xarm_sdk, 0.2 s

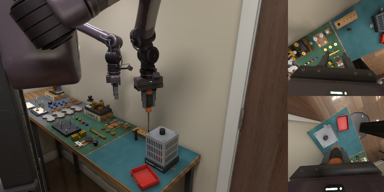R 396 41 301, 0 0 -100, -100 -7 0, 29. L 316 341 247, 0 0 -100, -9 -100 0, 44. Base. Camera 116 -721 647, 30 88 -36, 94 -33 -1
right.set_servo_cartesian([396.3, 41.3, 300.6, -179.7, 0.1, -85.8])
right.set_gripper_position(223)
left.set_servo_cartesian([316.3, 341.5, 246.6, -179.8, -0.1, -5.0])
left.set_gripper_position(338)
base.move(0.0, 0.0, 0.0)

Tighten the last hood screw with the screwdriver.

right.set_servo_cartesian([397.2, 41.0, 300.7, -179.8, 0.1, -85.8])
right.set_gripper_position(2)
left.set_servo_cartesian([316.5, 341.4, 246.5, -179.8, -0.1, -5.0])
